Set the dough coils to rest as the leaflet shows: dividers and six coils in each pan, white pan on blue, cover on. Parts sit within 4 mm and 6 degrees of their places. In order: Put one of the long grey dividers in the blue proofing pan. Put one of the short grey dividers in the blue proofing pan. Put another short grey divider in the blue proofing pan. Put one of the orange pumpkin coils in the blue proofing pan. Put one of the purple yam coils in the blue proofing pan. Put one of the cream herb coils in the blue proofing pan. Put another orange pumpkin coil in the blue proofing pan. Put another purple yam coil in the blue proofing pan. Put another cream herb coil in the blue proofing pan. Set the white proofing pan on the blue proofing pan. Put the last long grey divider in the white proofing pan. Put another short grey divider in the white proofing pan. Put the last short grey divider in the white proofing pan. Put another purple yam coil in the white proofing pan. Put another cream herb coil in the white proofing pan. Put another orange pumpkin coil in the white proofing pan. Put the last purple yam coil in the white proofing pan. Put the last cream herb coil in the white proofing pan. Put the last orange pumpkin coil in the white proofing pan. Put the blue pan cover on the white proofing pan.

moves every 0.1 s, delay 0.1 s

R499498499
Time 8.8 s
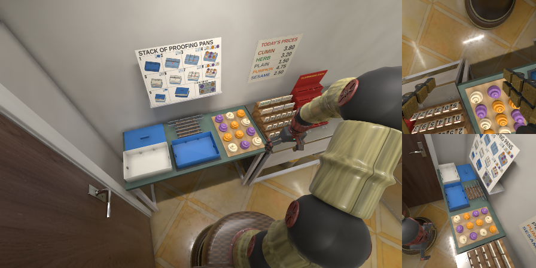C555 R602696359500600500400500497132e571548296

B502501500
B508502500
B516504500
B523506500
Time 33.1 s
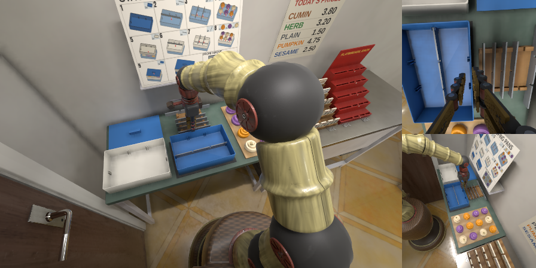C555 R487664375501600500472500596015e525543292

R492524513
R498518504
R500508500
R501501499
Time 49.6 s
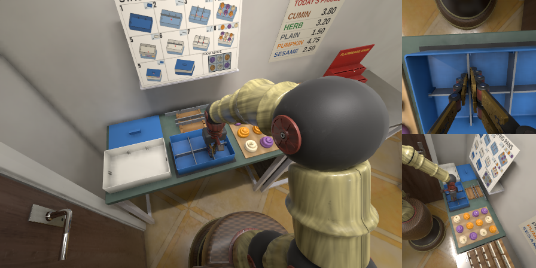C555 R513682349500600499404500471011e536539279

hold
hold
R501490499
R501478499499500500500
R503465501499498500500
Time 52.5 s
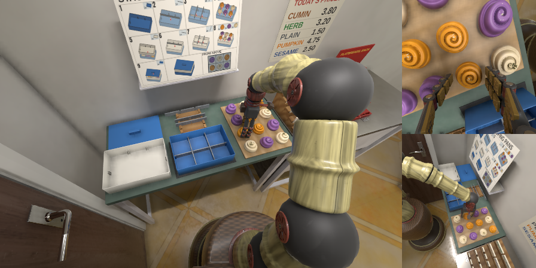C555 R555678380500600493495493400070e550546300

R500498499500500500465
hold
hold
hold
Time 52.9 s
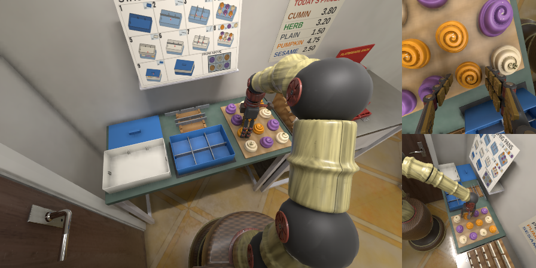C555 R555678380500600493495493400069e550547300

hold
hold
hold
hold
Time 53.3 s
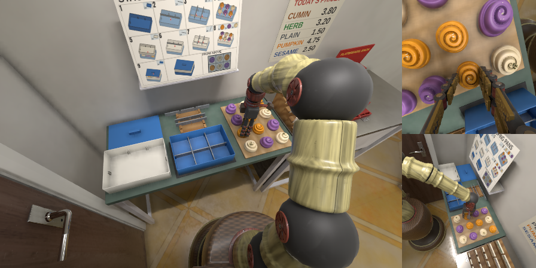C555 R555678380500600493495493400042e550547300

hold
hold
hold
hold
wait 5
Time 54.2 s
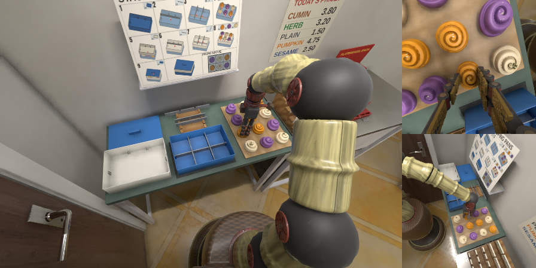C555 R555678380500600493495493400037e550547300

hold
hold
R501487499
R500473499
R495461498501498500500
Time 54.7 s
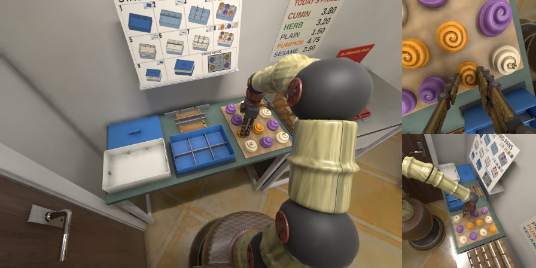C555 R555676380500600492495492400036e550546299

R486458495500495500500
R469469491500488500500
R453485487500481500500
R443496484500477500500
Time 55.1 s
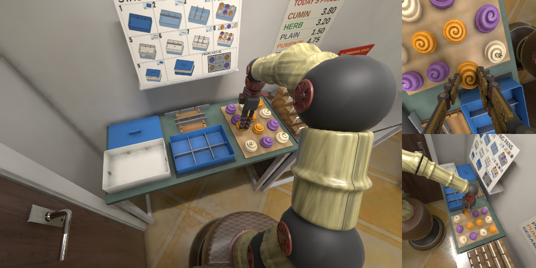C555 R548661379500600494503494400036e547540291

R441499484500476501500
R442500484500476501500
R443500484500477501500
R442499483500477501500
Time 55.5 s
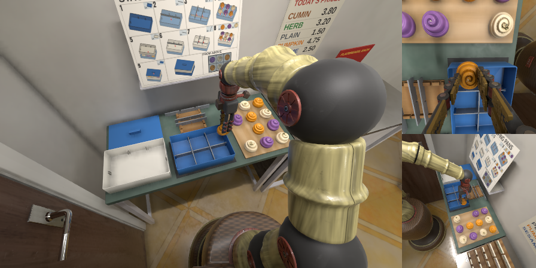C555 R524661372503600494537494407036e539539286

R442499483500476501500
R442499484500476501500
R442500484499477501500
R445500485499478501500
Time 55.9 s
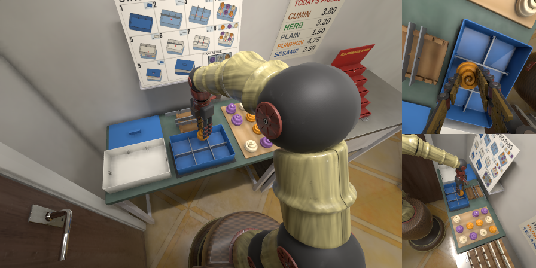C555 R499661365505600496567494426036e531539284

R450500486499479501500
R461499489500484501500
R474499492500489501500
R488498496
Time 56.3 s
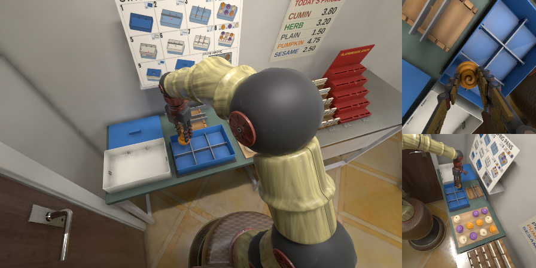C555 R478662360507600497585492448036e523540284

R497498499
hold
R501499499500500501500
hold
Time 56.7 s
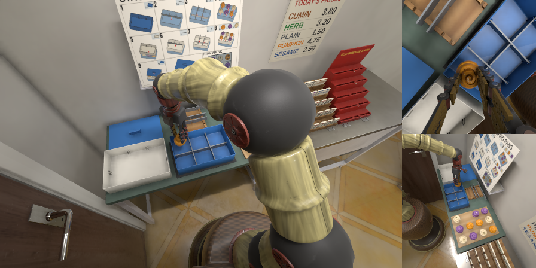C555 R475662359506600497587493452036e521541284

R501498499
hold
hold
hold
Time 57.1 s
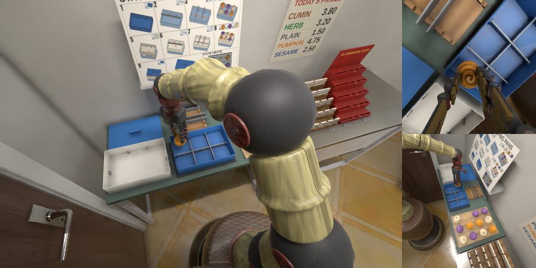C555 R475662359506600497587494452036e521541284

R502509498500499501500
R503520497
R502529497
R501530499501500501500
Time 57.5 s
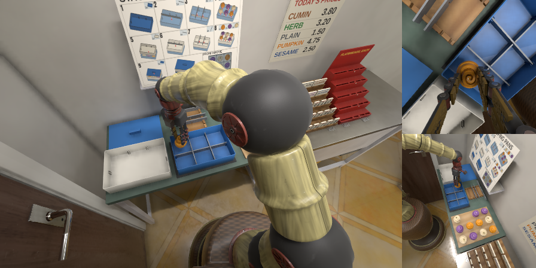C555 R475666358505600497588494453036e521542286

R501526499
R501518499501500501532
R501507499
hold
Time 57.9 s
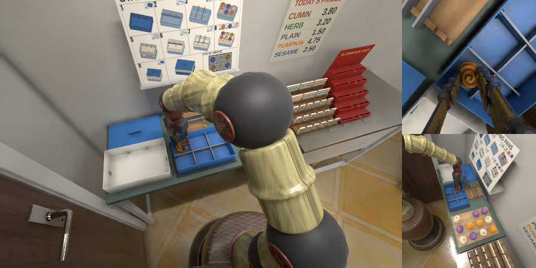C555 R475678358504600497588495453036e518545289

R501498499
hold
hold
hold
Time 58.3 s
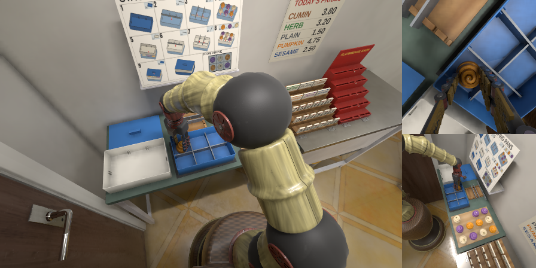C555 R475679358504600498588495453047e518545290

hold
hold
hold
hold
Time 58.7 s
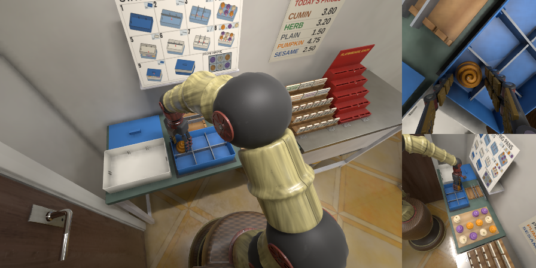C555 R475679358504600498588495453068e518545290

R501495499
R501492499
R501488499
R501486499
R501484499
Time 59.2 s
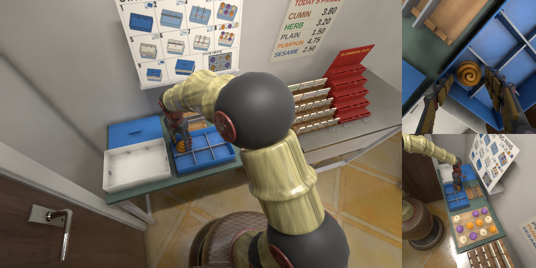C555 R475676358504600498588495453069e519544289

R501485499
R500490500
hold
R501499499
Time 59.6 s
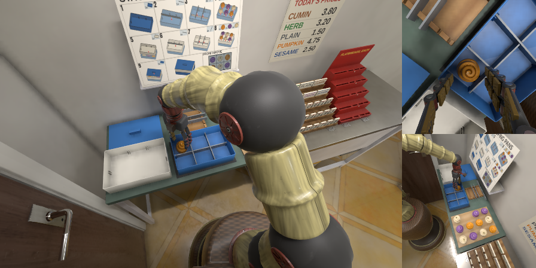C555 R475671358504600498588496453069e520543287

hold
R502496499
R505487500500501500500
R511478503500503501500
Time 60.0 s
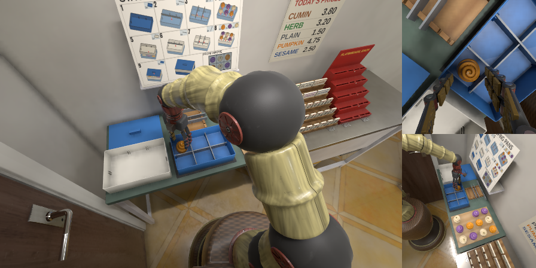C555 R475671358504600498588495453069e520543287

R527479511499507502500
R544486518498511503500
R553493523498514504500
R555496523498515503500
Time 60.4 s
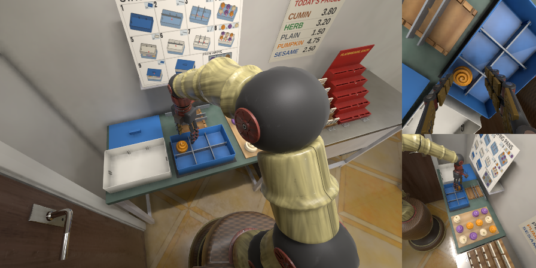C555 R486664363501600496583497444069e527540286

R555497522498515503500
R555497522498516503500
R556497523498516502500
R556497523497515502500
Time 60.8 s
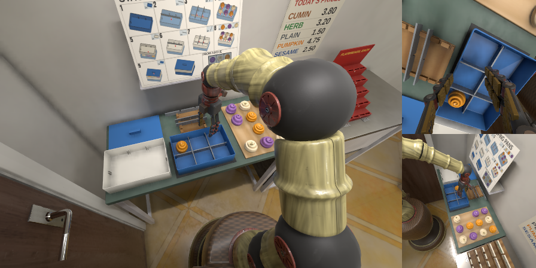C555 R509663373493600493568499427069e536540290

R555497523497515502500
R555497523497515502500
R554496525497514502500
R551497529496514502500
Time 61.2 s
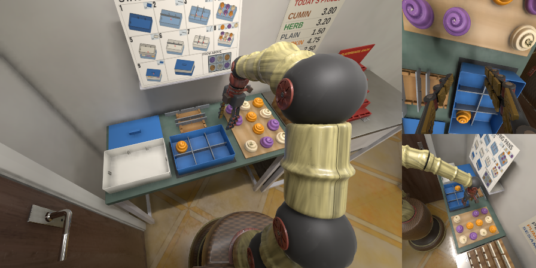C555 R532662383487599490550498413069e545543298

R543498537496513501500
R532498546497511501500
R513498553499507500500
R496500555500503500500
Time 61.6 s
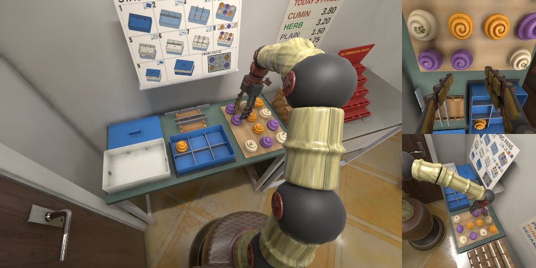C555 R550662399482597487533493406069e553552312

R485508550
R482517541
R486521524
R491519508
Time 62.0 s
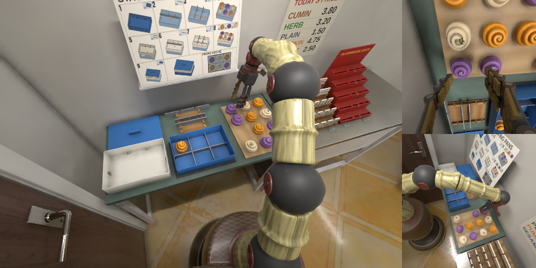C555 R547665420481597486530492405069e553567329

R495510500
hold
hold
hold
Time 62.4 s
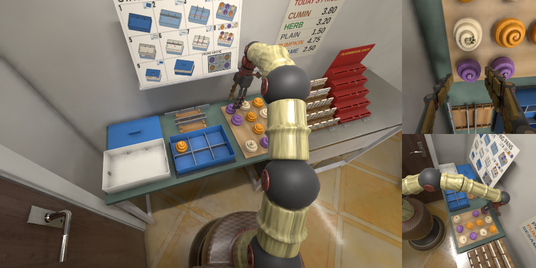C555 R545671423482597487530493405069e552570331

hold
hold
hold
R499498499
hold
